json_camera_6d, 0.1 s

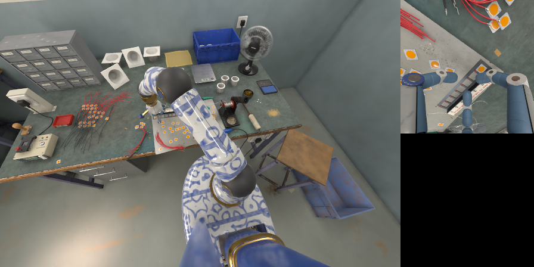R -263 -109 849, -5 38 92, -34 -88 35, 36, tips 0 -28 133, 22 13 133, -22 13 133. Base. Camera 1481, 0 -49 -87
{"arm": {"position": [-0.263, -0.109, 0.849], "rotation": [-0.941, 0.295, -0.168, -0.336, -0.876, 0.345], "gripper": 0.036, "thumb": [0.000, -0.028, 0.133], "index": [0.022, 0.013, 0.133], "middle": [-0.022, 0.013, 0.133]}, "base": [0.000, 0.000, 0.000]}

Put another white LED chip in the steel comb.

{"arm": {"position": [-0.241, -0.096, 0.857], "rotation": [-0.914, 0.352, -0.199, -0.404, -0.820, 0.405], "gripper": 0.028, "thumb": [0.000, -0.024, 0.133], "index": [0.017, 0.010, 0.132], "middle": [-0.018, 0.010, 0.132]}, "base": [0.000, 0.000, 0.000]}
